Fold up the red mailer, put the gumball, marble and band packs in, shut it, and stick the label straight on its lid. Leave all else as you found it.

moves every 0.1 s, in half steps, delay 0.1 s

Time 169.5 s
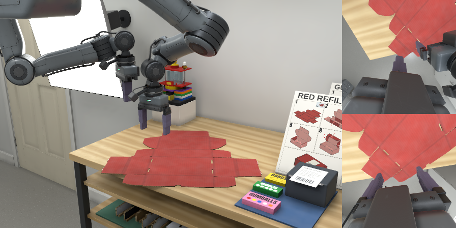C517 R484608550500600500580500440094e523520491 L459585569500600500546500411000e372552557

Le508498476
L492508496500508500500
L478524484500524500500
L460540473500540500500
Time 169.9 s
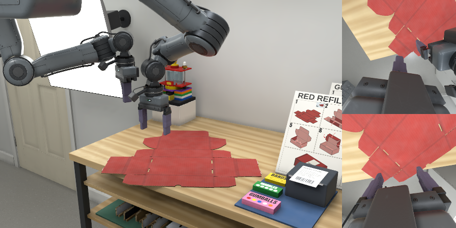C517 R484608550500600500580500440094e523520491 L458587569500600500542500409000e372552552

L449550465500552500500
L443554461498560500500
L441556461498562500500
L443558461500560500500
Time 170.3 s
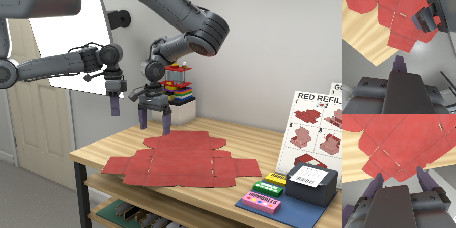C517 R484608550500600500580500440094e523520491 L446598561500600500502500400000e360553548

L443558461500560500500
L445554463500558500500
L449550467500552500500
L458542473498544500500
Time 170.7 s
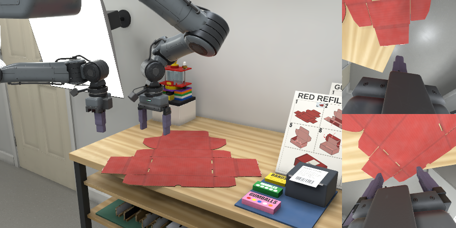C517 R484608550500600500580500440094e523520491 L434610553500600500458500409000e347552550

L470530478498532500500
L482518486500520500500
L492508496
hold
